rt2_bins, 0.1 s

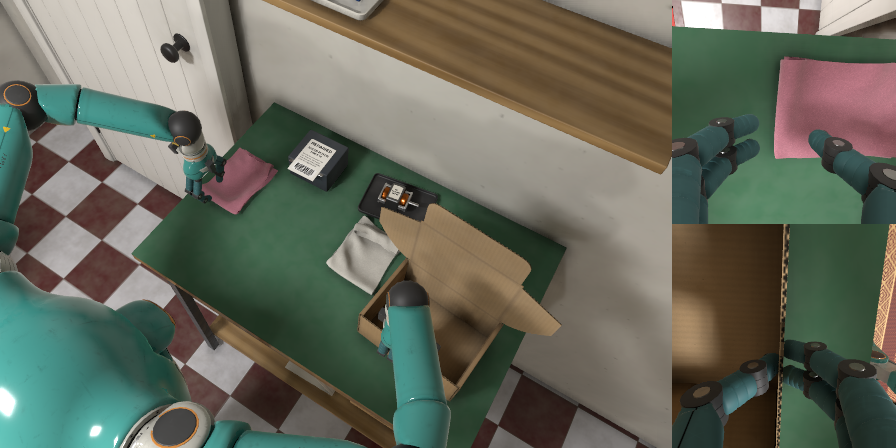R 440 -380 909, 0 0 -100, -100 -3 0, 0, tips 0 -10 145, 12 6 146, -12 4 145. L 524 206 903, 8 0 -100, 100 3 8, 40, tips 0 29 146, 12 -28 147, -12 -28 147. Base. Camera 71 -486 2007, 42 29 -86, 58 -82 0

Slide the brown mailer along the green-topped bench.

0 128 128 128 128 128 129 255 128 128 128 128 128 128 128 128 128 128 128 128 128 128 128 174 128 128 128 128 128 128 128 128 128 128 128 128
